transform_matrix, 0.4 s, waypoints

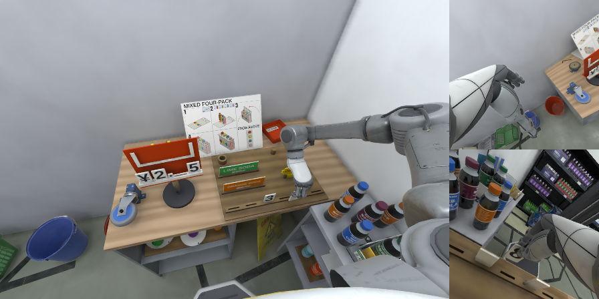R 430 -384 944, -13 0 -99, -99 2 13, 0, tips 17 43 135, 26 57 136, 7 60 135, -11 59 132. L 419 530 1415, 0 0 -100, -100 0 0, 104, tips 9 10 133, 25 -112 135, 7 -113 135, -11 -113 131. Base. Head -12 48. Camera 132 -15 1608, 65 -14 -75, -21 -98 0
right matrix: -0.019 -0.991 -0.134 0.430 -1.000 0.019 0.004 -0.384 -0.001 0.135 -0.991 0.944; gripper: 0.000; thumb: 0.017 0.043 0.135; index: 0.026 0.057 0.136; middle: 0.007 0.060 0.135; ring: -0.011 0.059 0.132
left matrix: 0.000 -1.000 -0.002 0.419 -1.000 0.000 -0.001 0.530 0.001 0.002 -1.000 1.415; gripper: 0.104; thumb: 0.009 0.010 0.133; index: 0.025 -0.112 0.135; middle: 0.007 -0.113 0.135; ring: -0.011 -0.113 0.131
base: 0.000 0.000 0.000
head: -0.209 0.839

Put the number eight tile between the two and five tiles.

right matrix: -0.019 -0.991 -0.133 0.429 -1.000 0.019 0.003 -0.384 -0.001 0.133 -0.991 0.987; thumb: 0.020 0.064 0.127; index: 0.023 0.044 0.131; middle: 0.006 0.056 0.133; ring: -0.011 0.057 0.131
left matrix: 0.000 -1.000 -0.002 0.418 -1.000 0.000 -0.002 0.530 0.002 0.002 -1.000 1.414
